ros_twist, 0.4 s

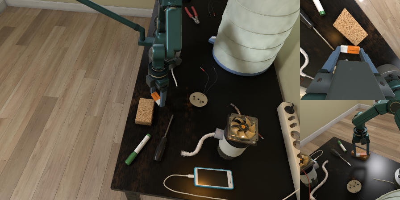R 283 4 820, 0 0 -100, -79 -62 0, 61. Camera 796 54 1519, -58 -9 -81, -15 99 -1

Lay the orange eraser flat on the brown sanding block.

twist: {linear: {x: 0.049, y: -0.056, z: -0.004}, angular: {x: -0.01, y: -0.01, z: 1.40}}
gripper: {position: 0.051}
